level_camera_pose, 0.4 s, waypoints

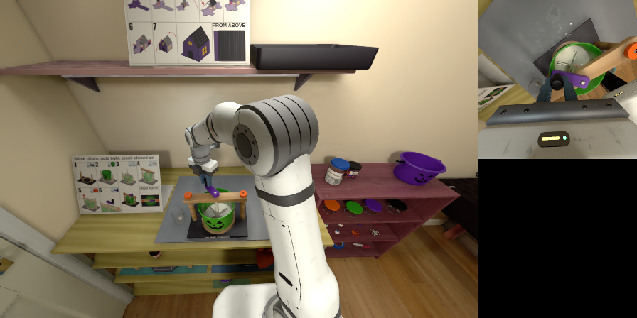R -139 495 478, 1 100 -1, 88 -1 -48, 22. Base. Camera 728, 0 61 79, 100 0 0
R465624369501600499588499452022 B500500500

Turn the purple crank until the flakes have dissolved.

R485624369501600500588500452019
